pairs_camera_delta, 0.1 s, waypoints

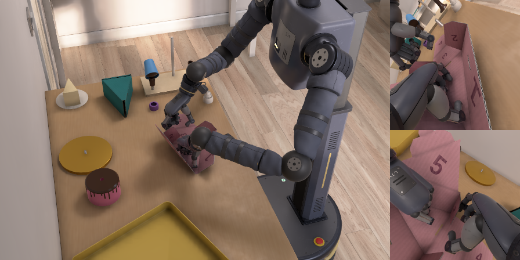R -56 -1 1900, 15 87 47, -92 30 -26, 30, tips 16 16 107, 16 78 108, 6 44 75, -10 40 66, -21 39 60. L -15 106 1866, -13 76 64, 24 65 -72, 30, tips 16 -16 107, 16 -79 107, 6 -44 74, -10 -40 66, -21 -39 59. Base. Camera 2167, 0 -75 -66

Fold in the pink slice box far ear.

R: position x=+0 y=+13 z=-15 rotation rx=+0.0 ry=+0.5 rz=+0.6 grip=+1 thumb thumb_x=+0 thumb_y=+0 thumb_z=+0 index index_x=+0 index_y=-1 index_z=-1 middle middle_x=-1 middle_y=+0 middle_z=-1 ring ring_x=+0 ring_y=+0 ring_z=+0 little little_x=+0 little_y=-1 little_z=-1 | L: position x=+0 y=+7 z=+7 rotation rx=-0.8 ry=+0.4 rz=-0.7 grip=+5 thumb thumb_x=+0 thumb_y=+0 thumb_z=+0 index index_x=-2 index_y=-11 index_z=+4 middle middle_x=+0 middle_y=+0 middle_z=+0 ring ring_x=+0 ring_y=+0 ring_z=-1 little little_x=+0 little_y=+0 little_z=+0
